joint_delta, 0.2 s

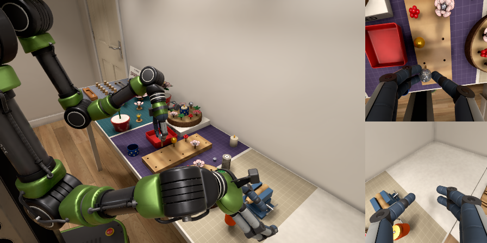R joints 37 4 116 49 -80 69, 571 -465 171, 69 -35 -63, -45 -89 0, 42, tips 0 -30 146, 12 29 147, -12 29 147. L joints -19 8 115 37 -102 127, 462 18 112, 1 0 -100, 5 -100 0, 19, tips 0 18 146, 12 -17 147, -12 -18 147. Torso joints 607. Base. Camera 301 -690 597, 29 81 -50, 94 -34 -1

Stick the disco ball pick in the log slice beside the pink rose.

R500500499500500500501t500500500i500500500m500499500 L475573426519478471485t500495499i500502499m500505499 B500500500
